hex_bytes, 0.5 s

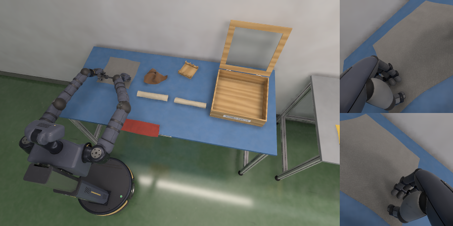R -442 1466 1083, -5 100 4, 21 -3 98, 20, tips 15 30 125, 21 64 126, 4 65 126, -13 65 122, -27 67 109. L -636 1465 1134, 6 100 0, -33 2 -94, 20, tips 15 -29 124, 21 -65 126, 4 -65 125, -12 -64 122, -28 -67 110. Base. Camera 2341, -3 88 47, 100 4 0

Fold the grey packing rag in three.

7F880B82B800800800CAA8008008008008008008008008008008008008008008007F57FE82D800800800C9F800800800800800800800800800800800800800800800800800800
